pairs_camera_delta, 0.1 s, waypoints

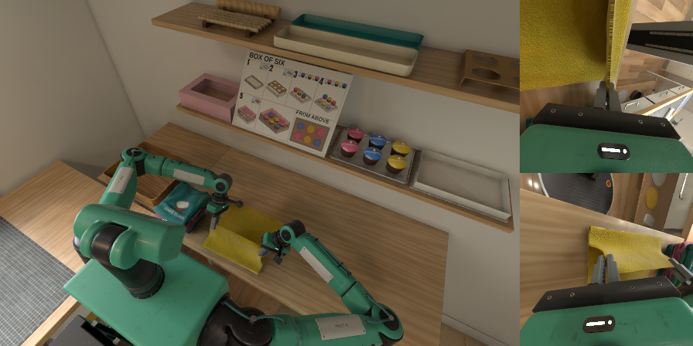R 10 329 1058, -52 57 63, -85 -43 -31, 5. L -202 234 1140, -23 92 32, -42 20 -89, 3. Base. Camera 1091, 0 -66 -75

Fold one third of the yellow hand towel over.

R: position x=+6 y=+2 z=+26 rotation rx=-2.2 ry=+1.9 rz=+0.4 grip=+2 | L: position x=+6 y=+3 z=+26 rotation rx=-1.8 ry=-0.7 rz=+1.3 grip=-1 | base forward=+0 left=+0 turn_left=+0.0
